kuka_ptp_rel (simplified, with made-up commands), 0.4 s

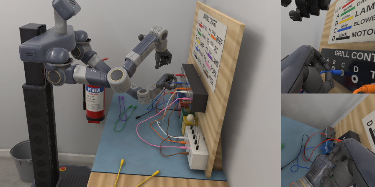R joints 13 96 -51 59 88 -93 -19, 561 -15 330, -2 -3 -100, 39 92 -3, 10, tips 18 30 106, 18 65 108, 6 43 74, -10 40 66, -21 40 59. L joints -22 60 -50 45 119 100 -49, 672 20 242, 91 33 -25, 8 -73 -68, 0, tips 17 -37 106, 19 -52 108, 7 -45 63, -10 -43 56, -22 -42 51. Torso joints 559. Base. Camera 465 -1362 786, 0 91 -41, 100 3 7

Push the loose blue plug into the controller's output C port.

R: PTP_REL {A1 -0.05, A2 -0.01, A3 -0.02, A4 -0.15, A5 -0.01, A6 0.02, A7 -0.10}
L: PTP_REL {A1 -0.20, A2 0.33, A3 0.21, A4 -0.93, A5 0.10, A6 -0.44, A7 0.41}
